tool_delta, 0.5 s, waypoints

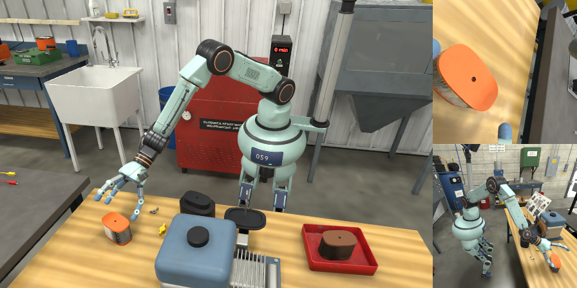R -322 607 640, -47 54 -70, -87 -42 26, 133, tips 0 -75 147, 64 37 147, -65 38 147. Base. Camera 740, 0 51 86, 100 -1 0

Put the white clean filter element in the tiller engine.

R480484542500500500501i500500500m500500500
